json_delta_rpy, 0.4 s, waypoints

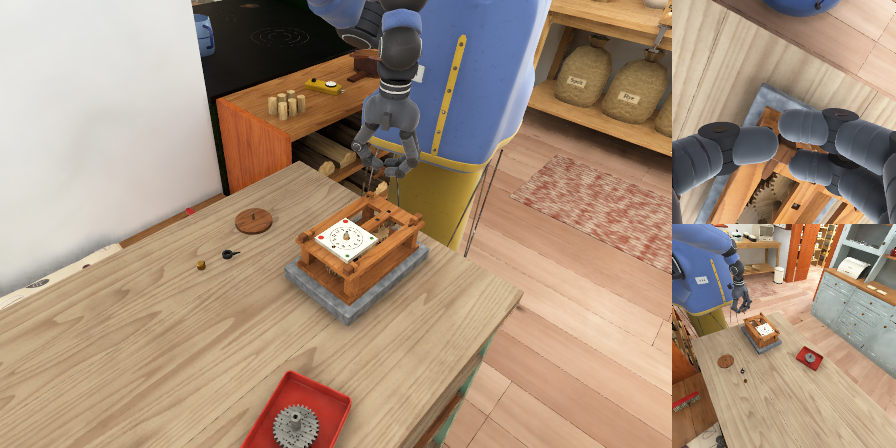R 451 15 161, -1 0 -100, -16 99 0, 3, tips 0 -15 159, 15 6 158, -15 14 161. Base. Camera 1211 290 687, -67 -34 -65, -48 87 4

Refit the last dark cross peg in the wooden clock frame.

{"arm": {"position": {"x": -4.6, "y": 2.2, "z": -42.9}, "rotation": {"roll": 0.3, "pitch": 0.6, "yaw": 0.0}, "grip": 0.00, "thumb": {"thumb_x": 0.0, "thumb_y": 5.2, "thumb_z": -3.2}, "index": {"index_x": 0.0, "index_y": -0.1, "index_z": 0.1}, "middle": {"middle_x": 0.0, "middle_y": -8.9, "middle_z": -4.1}}, "base": {"forward": -0.1, "left": 0.0, "turn_left": 0.0}}
